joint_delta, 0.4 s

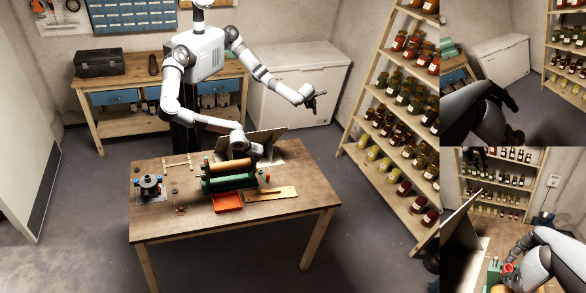R joints 42 61 -68 99 87 -30 8, 543 -134 218, -25 31 -92, 82 57 -3, 6, tips 17 30 123, 25 59 125, 6 45 65, -13 42 58. L joints 41 18 -24 63 -4 -110 150, 657 325 309, 38 17 -91, 58 -81 9, 19, tips 16 -22 123, 26 -71 125, 6 -44 75, -13 -40 67. Torso joints 918. Base. Camera 1098 -1154 1288, -46 59 -66, 78 62 1

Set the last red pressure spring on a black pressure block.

R498495499493502502495494t501507498i500494498m500500500r500499501 L500500500499500500500499t500500500i500500500m500500500r500500500 B500500500
